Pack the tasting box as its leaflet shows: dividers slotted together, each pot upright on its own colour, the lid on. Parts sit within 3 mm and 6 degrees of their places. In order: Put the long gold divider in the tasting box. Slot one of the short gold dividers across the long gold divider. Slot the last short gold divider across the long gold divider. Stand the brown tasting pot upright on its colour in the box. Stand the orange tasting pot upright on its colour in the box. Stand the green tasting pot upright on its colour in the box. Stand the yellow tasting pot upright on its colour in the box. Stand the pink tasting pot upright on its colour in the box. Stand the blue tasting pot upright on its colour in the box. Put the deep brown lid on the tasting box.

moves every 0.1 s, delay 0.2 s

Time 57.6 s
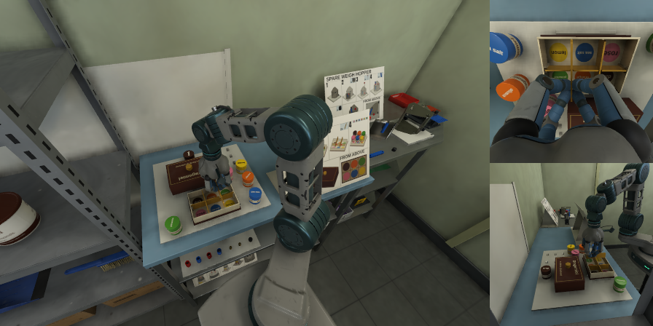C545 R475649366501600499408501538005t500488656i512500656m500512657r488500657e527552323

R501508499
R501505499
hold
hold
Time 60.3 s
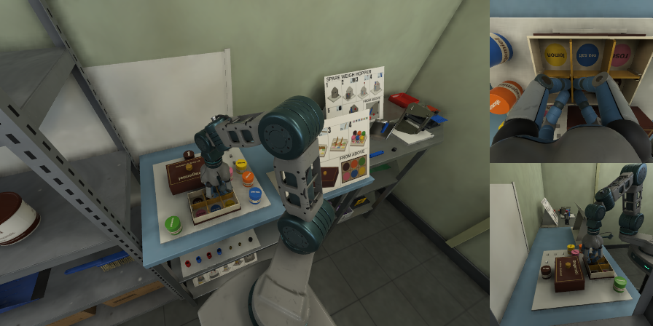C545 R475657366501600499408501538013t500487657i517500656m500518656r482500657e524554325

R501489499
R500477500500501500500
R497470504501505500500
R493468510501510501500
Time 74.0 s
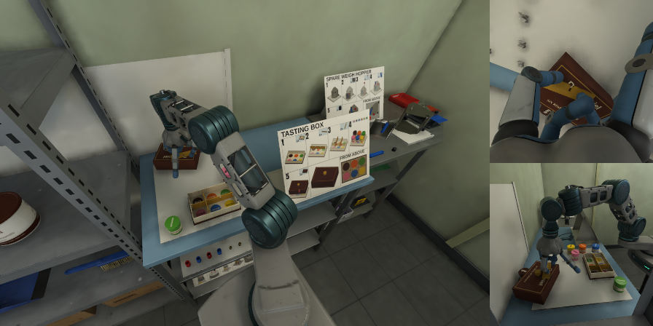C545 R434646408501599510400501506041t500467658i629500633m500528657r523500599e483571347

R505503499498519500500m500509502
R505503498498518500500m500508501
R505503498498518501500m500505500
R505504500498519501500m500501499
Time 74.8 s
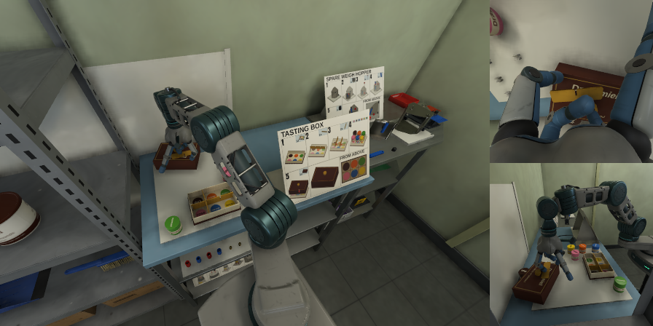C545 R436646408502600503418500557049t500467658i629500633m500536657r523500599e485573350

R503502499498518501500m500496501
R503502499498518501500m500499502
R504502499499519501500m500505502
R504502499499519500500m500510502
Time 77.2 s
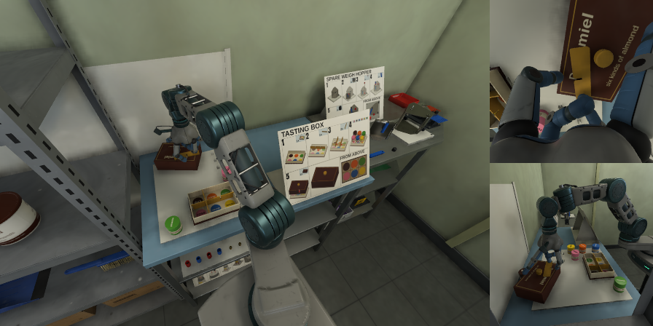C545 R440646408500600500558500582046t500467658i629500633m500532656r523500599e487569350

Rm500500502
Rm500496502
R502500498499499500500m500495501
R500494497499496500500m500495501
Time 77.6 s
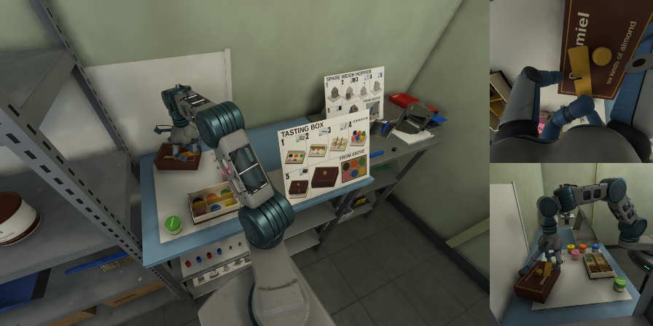C545 R440646408500600500560500580048t500467658i629500633m500534658r523500599e487569350

R496491496500491501500m500496500
R490492493500484501500m500501499
R486497490500478500500m500503499
R484500490500474500500
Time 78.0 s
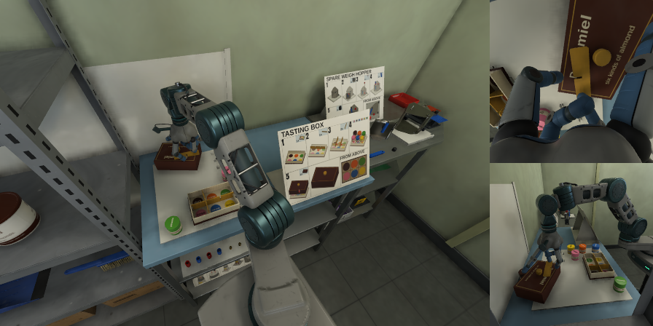C545 R439643407499600500552501585043t500467658i629500633m500529658r523500599e486569350

R485500490501473500500
R486500490501473500500m500501500
R485501490500473500500
R485501490500474500500
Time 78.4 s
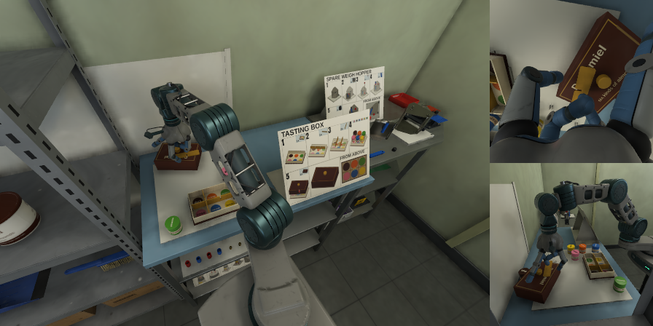C545 R432643404500600500516500599046t500467658i629500633m500532658r523500599e482571349

R485502491500475500500
R485504490500477500500
R488507492500483500500
R495509495501492500500
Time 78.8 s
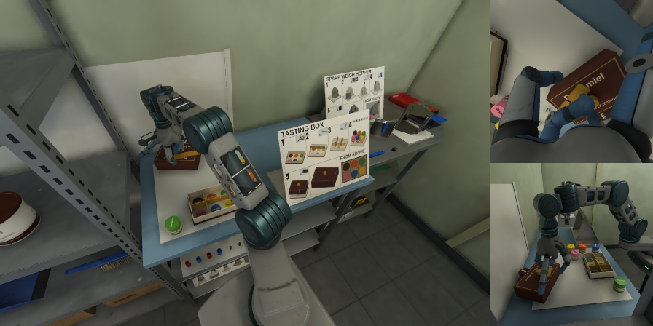C545 R425643400500600499478501598046t500467658i629500633m500532658r523500599e478573348

R500509497
R501506498500500501500
R502502498
R503500499500500500500
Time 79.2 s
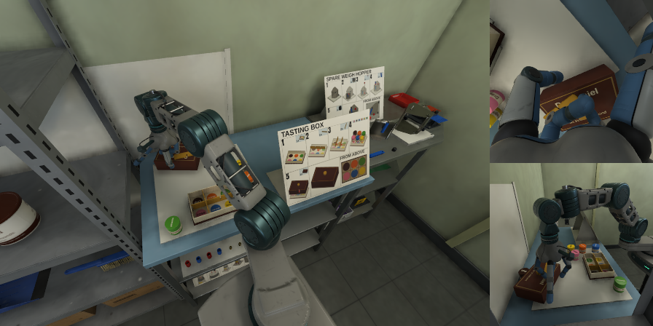C545 R422646399500600500467500594046t500467658i629500633m500532658r523500599e476574348

R502500498
hold
hold
R503501499
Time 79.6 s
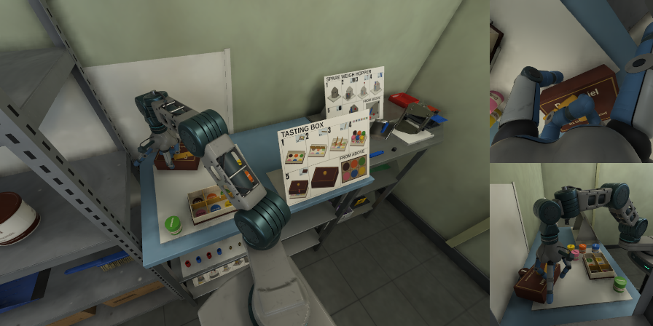C545 R422646399500600500467500594046t500467658i629500633m500532658r523500599e477574348

R504501499
R505501499
R506500500
R507500500
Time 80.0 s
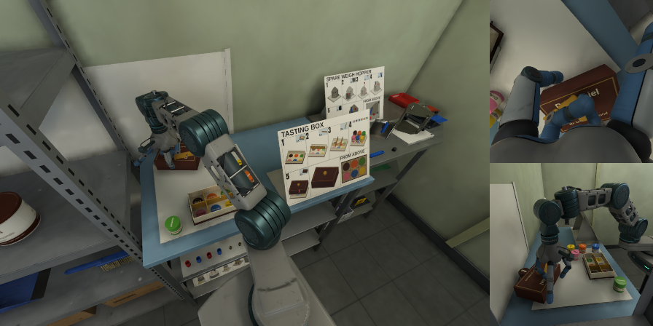C545 R423647399500600500467500594046t500467658i629500633m500532658r523500599e477574348

R508501501
R508501501
R509501501
R510500501
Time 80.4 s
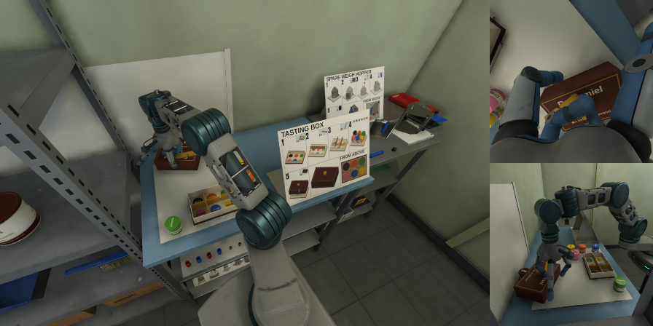C545 R425647400500600500467500594046t500467658i629500633m500532658r523500599e479573348

R510500501m500501500
R509501501
R508501500
R507500500
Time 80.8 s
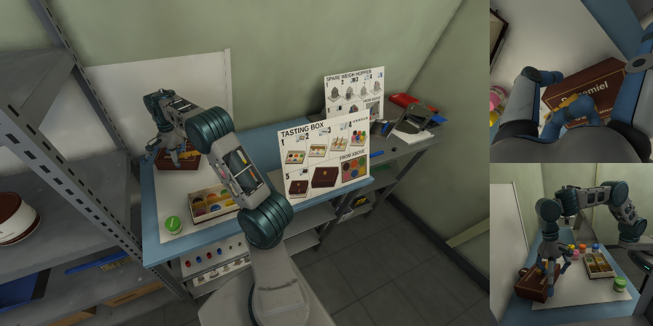C545 R429647401500600500467500594046t500467658i629500633m500533658r523500599e481572348

R506500500
hold
R503501499
hold
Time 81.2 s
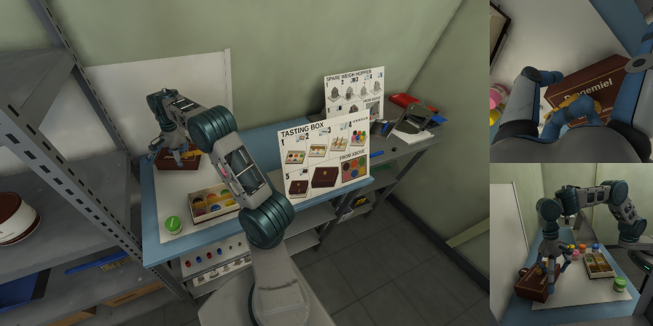C545 R431647402500600500467500594047t500467658i629500633m500533658r523500599e482571349

hold
R502500498
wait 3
R503494499
R506488502
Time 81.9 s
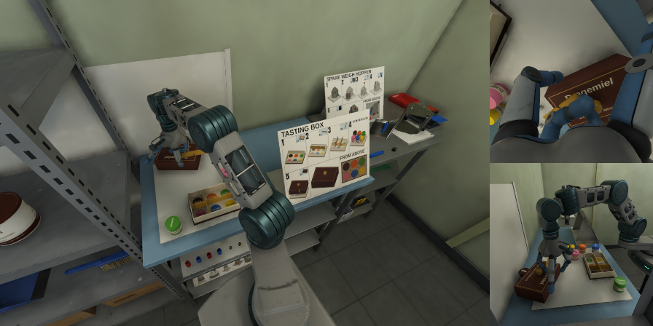C545 R431647402500600500467500594046t500467658i629500633m500533658r523500599e483571349

R515489509
R524495516
R531499520e511511517
R533500521e512513519
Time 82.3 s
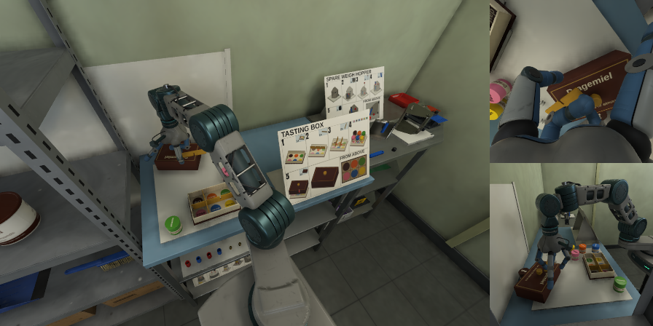C545 R435643405500600500467500594047t500467658i629500633m500533658r523500599e486571350

R532501521
R529501519
R523501514
R518501510
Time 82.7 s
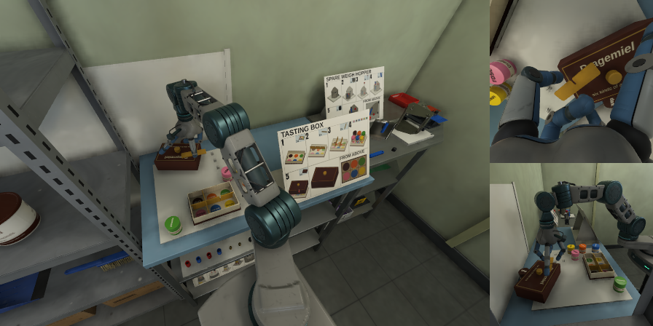C545 R447643415500600500467500594047t500467658i629500633m500533658r523500599e492572355

R510501504
hold
hold
R501500498
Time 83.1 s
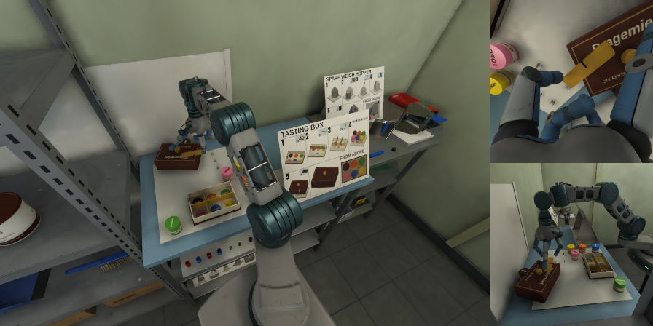C545 R453643419500600500467500594047t500467658i629500633m500533658r523500599e494573356

hold
R502502497
R502506496500501500500
R502509495500502500500
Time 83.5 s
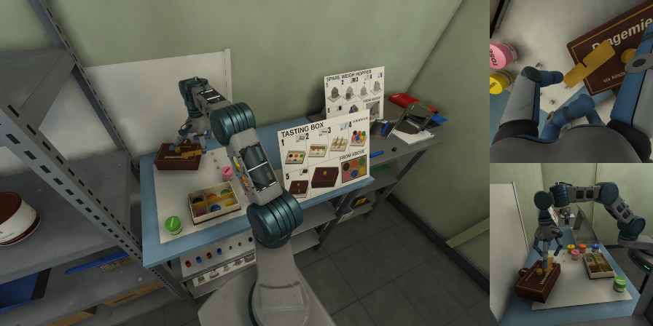C545 R453643419500600500467500594047t500467658i629500633m500533658r523500599e494573356

R501513495500503500500
R501512497
R501510498
R501507498
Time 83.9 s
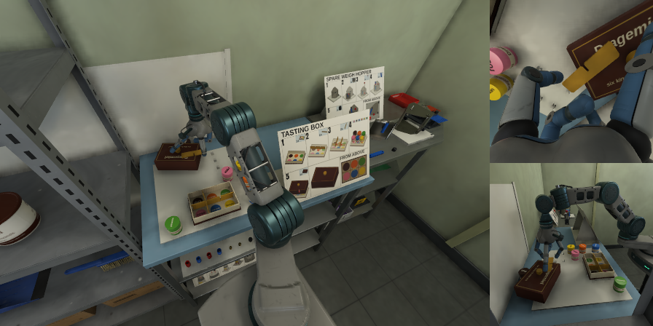C545 R453647418500600500470501595047t500467658i629500633m500533658r523500599e495573356

hold
hold
hold
R502501499499500505500
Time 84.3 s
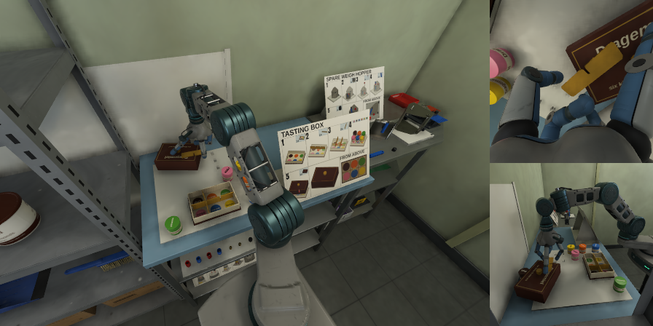C545 R453649418500600500470501595047t500467658i629500633m500533658r523500599e495573356

R503501499498500509500
R505500498498500507500
hold
hold
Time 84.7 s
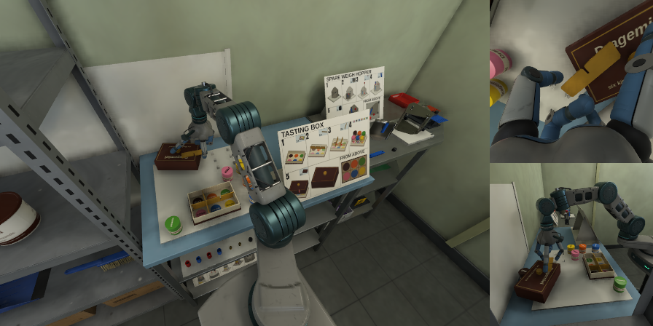C545 R453649418493600498470500595047t500467658i629500633m500533658r523500599e499572358

R501501498
Rt500509500m500495501
hold
Rm500495501
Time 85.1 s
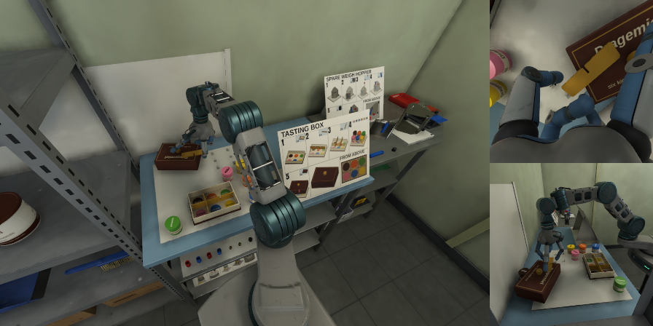C545 R453649418492600497470500595044t500469658i629500633m500532658r523500599e499572358

Rm500493500
Rm500494499
Rm500495499
Rm500495499
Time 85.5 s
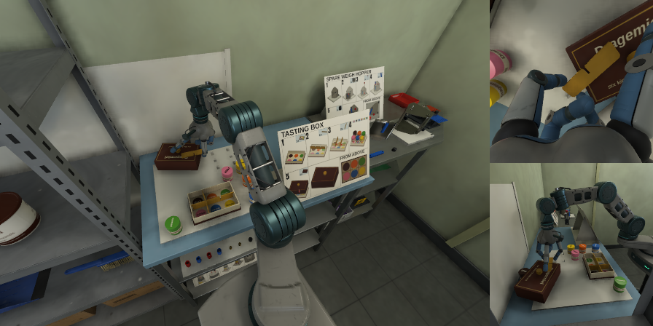C545 R453649418492600497470500595030t500476658i629500633m500525659r523500599e499572358

Rt500500499m500493497
Rm500491497
Rt500501498m500491496
Rt500503498m500492496
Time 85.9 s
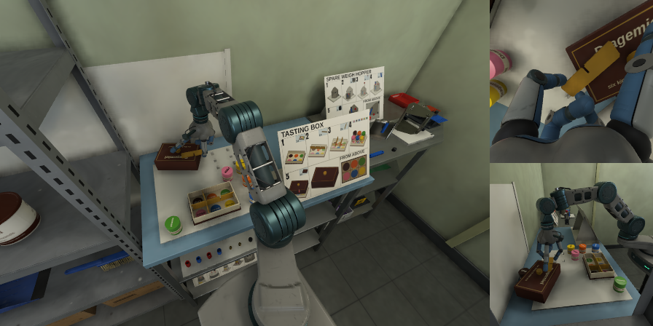C545 R453649418492600497470500595029t500474658i629500633m500522658r523500599e499572358

Rt500506498m500494497
hold
R501501498500501501500
R502501497500502501500
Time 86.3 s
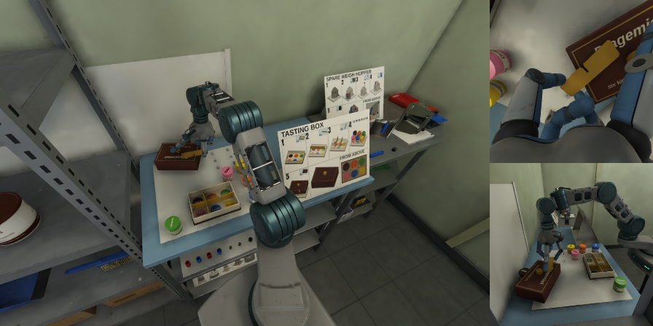C545 R453649418492600497470500595028t500474657i629500633m500521657r523500599e499572358

R503501495500504500500
R503500493500508500500
R503500492500512500500
R503500491500516500500
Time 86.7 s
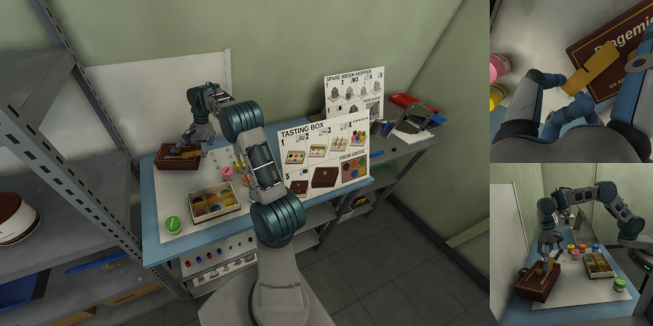C545 R454649417492600498476500597028t500475657i629500633m500521657r523500599e500571357

R503500489500518500500
R503500488500518500500
R503500488500518500500
R502500488500519500500
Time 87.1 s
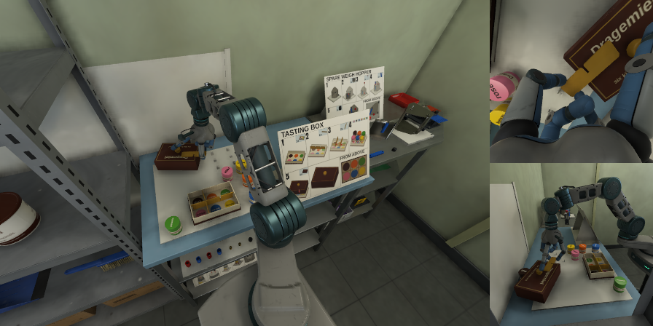C545 R455649413491600500501500600028t500475657i629500633m500521657r523500599e501567353

R501500488500519500500
R500500488500519500500
R500501489500518500500
R500501489500518500500
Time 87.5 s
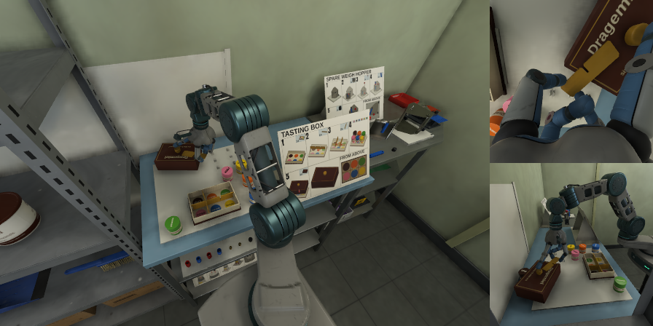C545 R455649409492600502529500596028t500475657i629500633m500521657r523500599e502563348

R499500489500519500500
R499500489500519500500e495503500
R498500489500518500500
R498500490500518500500
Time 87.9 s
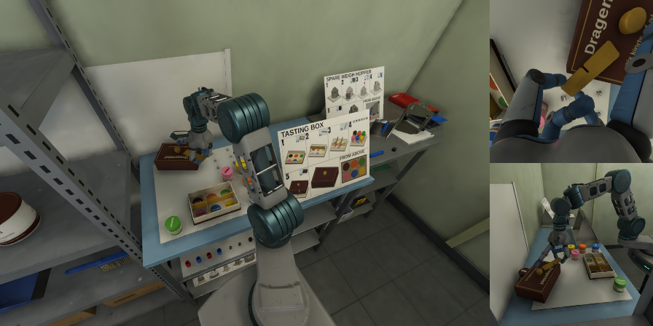C545 R454649405493600505555500584028t500475657i629500633m500521657r523500599e502561344

R496500490500519500500
R496500490500519500500
R496501491500518500500
R496500492500518500500
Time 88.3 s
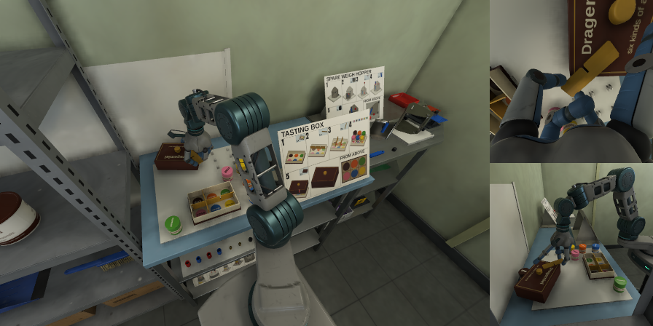C545 R452649401494600506576500565028t500475657i629500633m500521657r523500599e500559341

R495501491500519500500
R494501492500519500500
R494500493500518500500
R494500493500518500500
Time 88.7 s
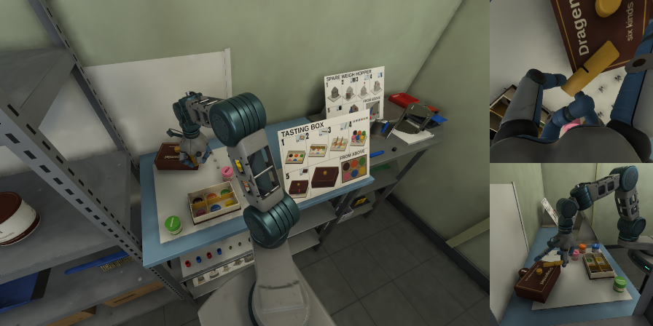C545 R450649398496600508591500542028t500475657i629500633m500521657r523500599e498558339

R494500493500519500500
R493500494500519500500
R493500495500518500500
R493501495500518500500
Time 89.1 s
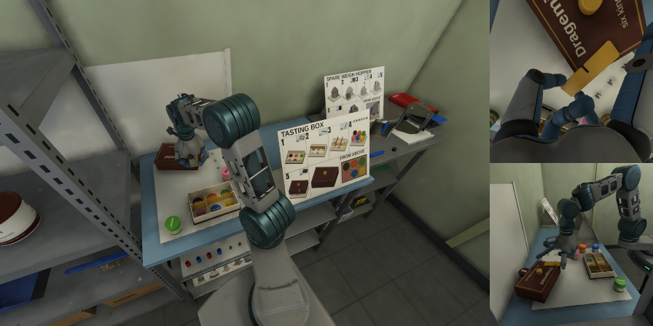C545 R447649396499600508599500515028t500475657i629500633m500521657r523500599e494558337

R493501496500519500500
R493500496501519500500
R493500496501518500500
R493500497500518500500
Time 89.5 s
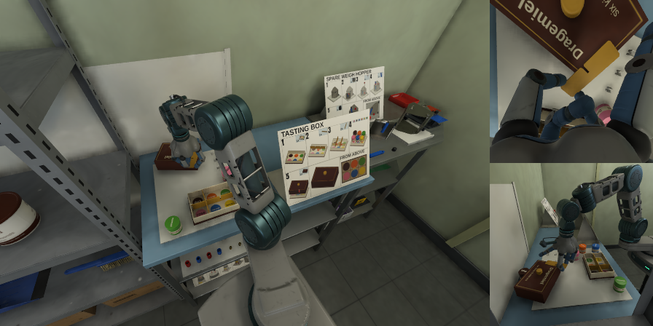C545 R443649394501600509599500487028t500475657i629500633m500521657r523500599e490559336

R493501498500519500500
R493501499500519500500
R493500499500518500500
R495501499500513500500
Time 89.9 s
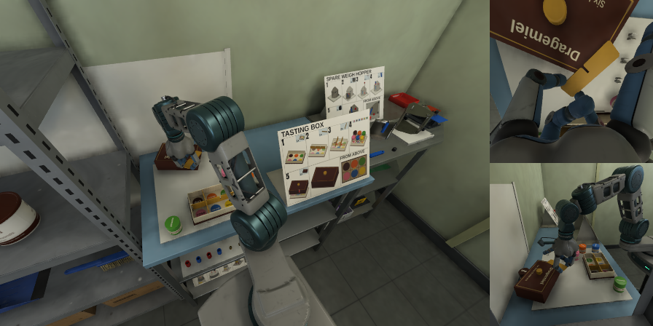C545 R440649394504600508592500460028t500475657i629500633m500521657r523500599e486560337

R498501499500508500500
R500501499500504500500
R501500499
R501500498
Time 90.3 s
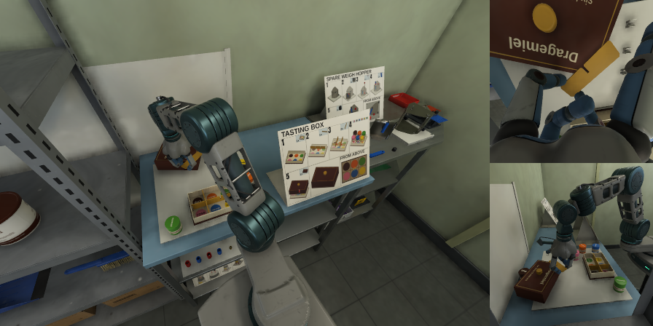C545 R438649394505600507585499447028t500475657i629500633m500521657r523500599e483561337

hold
hold
R501501498
R500501497
hold
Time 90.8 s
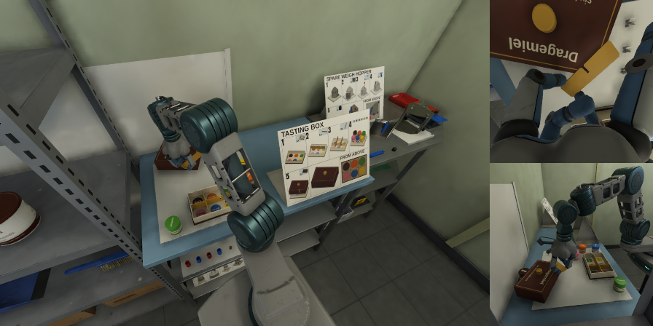C545 R438649394505600507585499447028t500475657i629500633m500521657r523500599e483561337

hold
hold
Rt500491500m500505499
Rt500491499
Rt500492498
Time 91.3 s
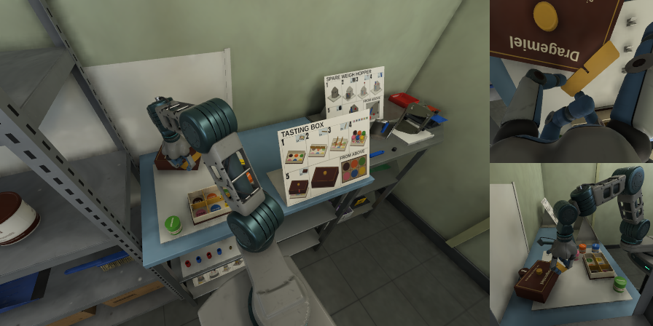C545 R438649393505600507585500447028t500475657i629500633m500522657r523500599e483561337

Rt500496500m500507501
Rt500500501
Rm500504501
Rt500502501
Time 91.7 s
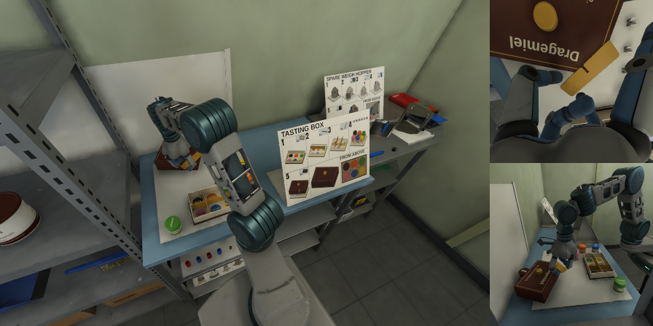C545 R438649393505600507585500447044t500465656i629500633m500528657r523500599e483561337

hold
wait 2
R502495499
R502489499e499505507
R501484499
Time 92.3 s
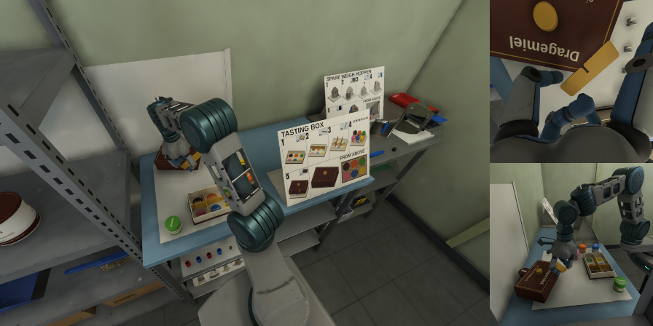C545 R438649393505600507585499447044t500467658i629500633m500530657r523500599e483561337

R502481499
R501482499
R501485498
R501492499
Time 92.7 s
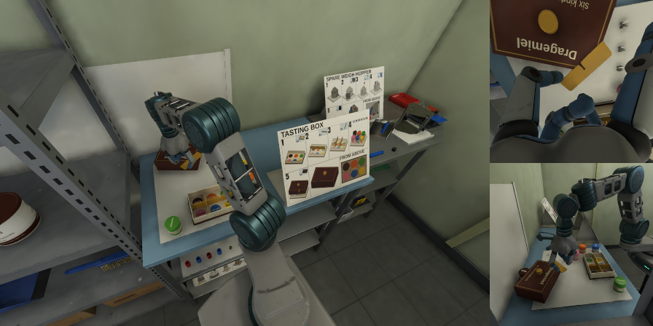C545 R438642393505600507585500447044t500467658i629500633m500530657r523500599e485560336

hold
hold
hold
Rt500510500i499500501m500495501r499500507
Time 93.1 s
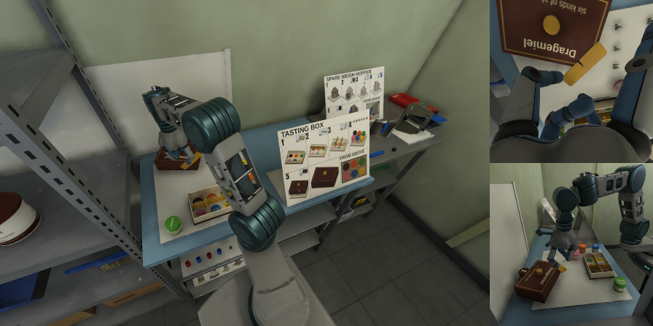C545 R438639393505600507585500447044t500467658i629500633m500530657r523500599e485560335

Ri490500509r497500510
Rt500509500m500495501r496500510
Ri490500509m500495500r496500510
Ri489500508r495500509
Ri489500508r495500509
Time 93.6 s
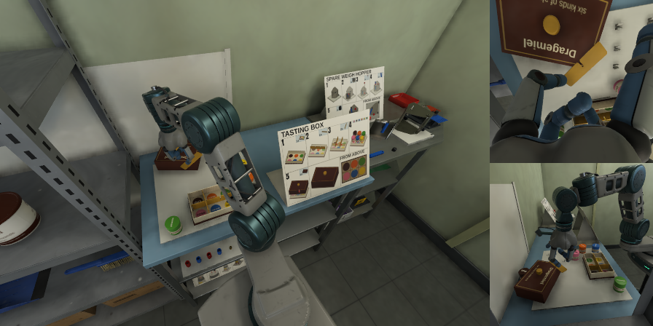C545 R438639393505600507585500447030t500477658i621500640m500526658r521500608e485560336

Ri489500507r495500509
Ri489500507r494500509
Ri488500507r494500509
Ri488500506r493500509
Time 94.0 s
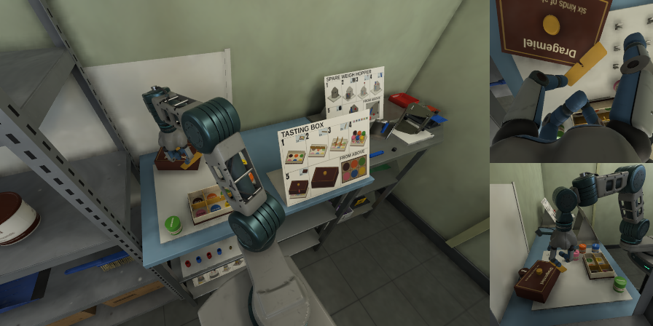C545 R438639393505600507585500447026t500478658i609500649m500523658r515500618e485560336

Ri488500506r493500509
Ri488500505r493500508
R502500498501499501500i488500505r492500508
R504500498502494502500i487500505r492500508
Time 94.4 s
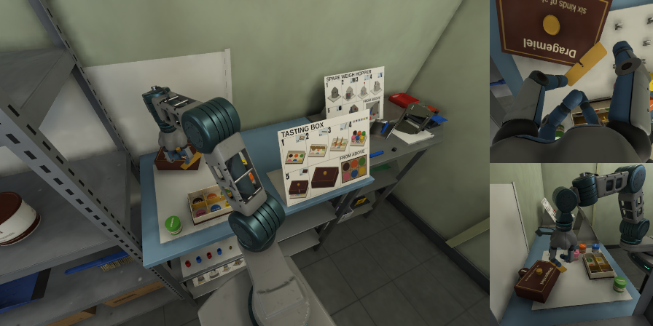C545 R438639393505600507585500447026t500478658i596500656m500523658r507500629e485560336

R507500497503489504500i487500504r492500508
R508499496504483506500i487500503r491500507
R509499496506478508500i487500503r492500506
R509499496508476508500i487500502r494500505
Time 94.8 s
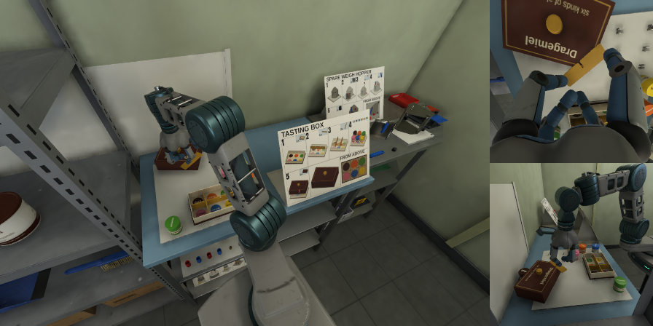C545 R439639393500599511590505457026t500478658i581500662m500523658r499500638e491557333

R509500496509475507500i487500502r496500504
R509500496510475507500i487500502r497500504
R509500496511476507500i487500501
R509500496512476506500i487500501r497500504
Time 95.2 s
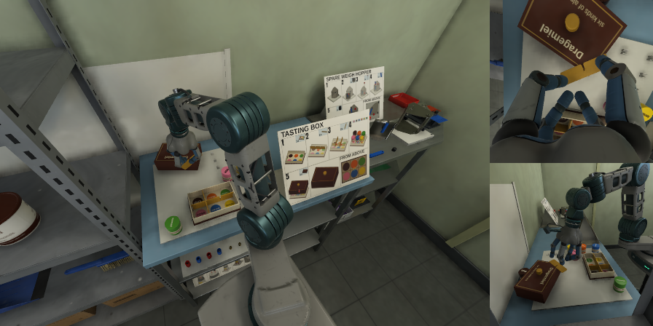C545 R442639392484597520598517494026t500478658i566500664m500523658r492500644e504553328

R508501496513477505500i487500500r497500503
R507501497514477504500i487500500r497500504
R507501497514477504500i487500499r497500503
R508502497515478504500i487500499r497500503
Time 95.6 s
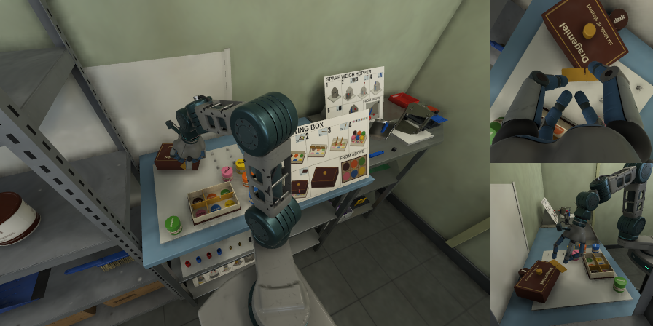C545 R444639392468590528592523531026t500478658i551500666m500523658r488500648e515551323

R508502497516479503500i487500498r497500503
R507503497518480503500i490500498r497500503
R507503497518480502500i493500498r497500503
R507504497519481502500i495500498r497500503
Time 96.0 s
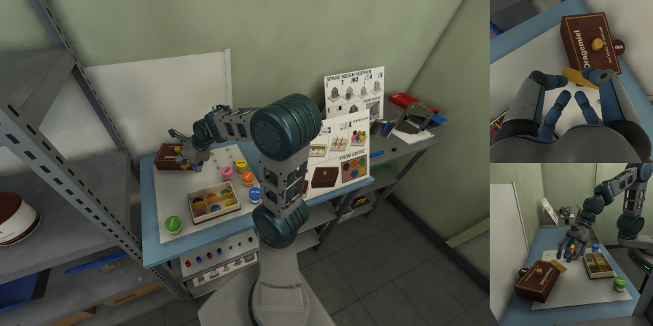C545 R446639391453581536575516564026t500478658i536500664m500523658r485500652e523550320

R506505497520481502500i496500498r497500503
R506506498521482501500i496500498r497500503
R505506498521483500500i496500498r497500503
R504506499522484500500i496500498
